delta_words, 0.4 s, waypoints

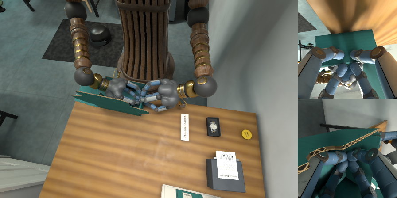R -76 707 291, 79 59 -16, 27 -57 -78, 5, tips 0 -14 176, 13 -2 176, 2 10 175, -10 -1 175. L -40 655 280, -82 56 9, 23 48 -85, 23, tips 0 23 178, 23 0 178, -6 -19 176, -24 0 179. Base. Camera 1531, -3 92 39, 100 4 0

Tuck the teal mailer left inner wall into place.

R right 1 down 6 tipaway 0 close 5t500521486i470501479m499473480r526500480 L left 2 down 2 away 2 tipaway 0 close 13t500492500i493500500m506503503r505500499 B500500499
